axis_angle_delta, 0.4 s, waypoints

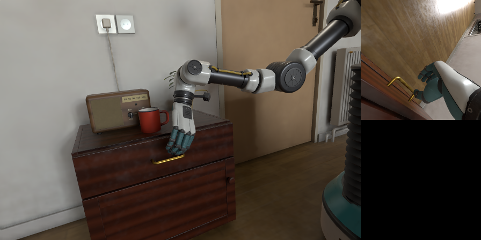R 763 -245 104, 49 -27 -83, -16 91 -39, 30, tips 15 24 124, 21 69 125, 4 69 125, -12 70 122, -27 72 109. Camera 868 351 337, -21 -95 -24, -97 24 -9

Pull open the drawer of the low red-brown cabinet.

position: 0.4 -2.6 -6.2; rotation: 0.14 0.16 -0.98 0.5; gripper: 3.0; thumb: 0.0 0.1 0.0; index: 0.0 0.0 0.0; middle: 0.0 0.0 0.0; ring: 0.0 0.0 0.0; little: 0.0 0.0 0.0
